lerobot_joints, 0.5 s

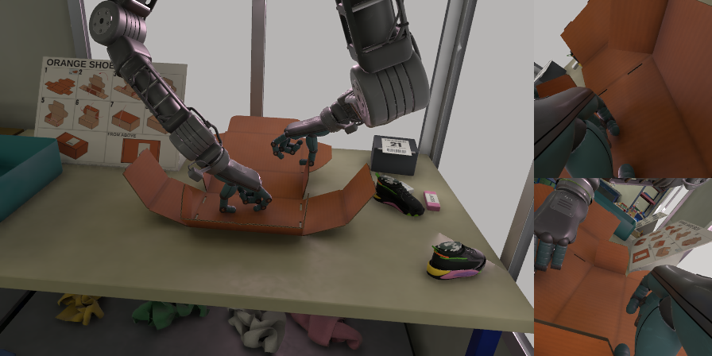R joints 18 16 -65 80 76 -76 -99, 215 49 67, -18 16 -97, -76 60 24, 24, tips 13 20 106, 16 74 108, 6 44 74, -10 40 66. L joints -33 14 -64 88 -72 -54 75, 50 -21 -1, 8 14 -99, -93 36 -3, 24, tips 16 -20 106, 16 -74 108, 6 -44 74, -9 -40 67. Torso joints 576. Base. Camera -333 -773 495, 45 78 -43, 87 -49 4
{"right_j1.pos": 17.5, "right_j2.pos": 15.6, "right_j3.pos": -64.8, "right_j4.pos": 80.4, "right_j5.pos": 75.8, "right_j6.pos": -75.7, "right_j7.pos": -98.8, "right_grip.pos": 25, "right_thumb_x.pos": 13.3, "right_thumb_y.pos": 19.6, "right_thumb_z.pos": 106.3, "right_index_x.pos": 16.5, "right_index_y.pos": 74.1, "right_index_z.pos": 107.7, "right_middle_x.pos": 6.0, "right_middle_y.pos": 43.7, "right_middle_z.pos": 74.2, "right_ring_x.pos": -9.8, "right_ring_y.pos": 40.2, "right_ring_z.pos": 66.0, "left_j1.pos": -33.2, "left_j2.pos": 13.6, "left_j3.pos": -63.8, "left_j4.pos": 87.9, "left_j5.pos": -72.2, "left_j6.pos": -54.1, "left_j7.pos": 75.4, "left_grip.pos": 25, "left_thumb_x.pos": 16.2, "left_thumb_y.pos": -19.9, "left_thumb_z.pos": 106.3, "left_index_x.pos": 16.4, "left_index_y.pos": -74.2, "left_index_z.pos": 107.5, "left_middle_x.pos": 6.0, "left_middle_y.pos": -43.6, "left_middle_z.pos": 74.1, "left_ring_x.pos": -9.4, "left_ring_y.pos": -40.0, "left_ring_z.pos": 66.5, "t1.pos": 576.4, "forward.pos": 0.0, "left.pos": 0.0, "turn_left.pos": 0.0}

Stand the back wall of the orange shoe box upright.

{"right_j1.pos": 12.2, "right_j2.pos": 27.4, "right_j3.pos": -62.6, "right_j4.pos": 94.5, "right_j5.pos": 80.6, "right_j6.pos": -73.0, "right_j7.pos": -105.3, "right_grip.pos": 25, "right_thumb_x.pos": 20.3, "right_thumb_y.pos": 19.8, "right_thumb_z.pos": 106.5, "right_index_x.pos": 16.4, "right_index_y.pos": 74.1, "right_index_z.pos": 108.2, "right_middle_x.pos": 6.0, "right_middle_y.pos": 43.7, "right_middle_z.pos": 74.2, "right_ring_x.pos": -9.1, "right_ring_y.pos": 39.5, "right_ring_z.pos": 66.6, "left_j1.pos": -32.7, "left_j2.pos": 13.0, "left_j3.pos": -63.6, "left_j4.pos": 86.0, "left_j5.pos": -72.8, "left_j6.pos": -54.2, "left_j7.pos": 76.6, "left_grip.pos": 32, "left_thumb_x.pos": 21.0, "left_thumb_y.pos": -17.0, "left_thumb_z.pos": 109.2, "left_index_x.pos": 14.4, "left_index_y.pos": -82.9, "left_index_z.pos": 111.4, "left_middle_x.pos": 6.0, "left_middle_y.pos": -43.6, "left_middle_z.pos": 74.2, "left_ring_x.pos": -10.1, "left_ring_y.pos": -39.2, "left_ring_z.pos": 66.1, "t1.pos": 575.2, "forward.pos": -0.1, "left.pos": 0.1, "turn_left.pos": 0.0}
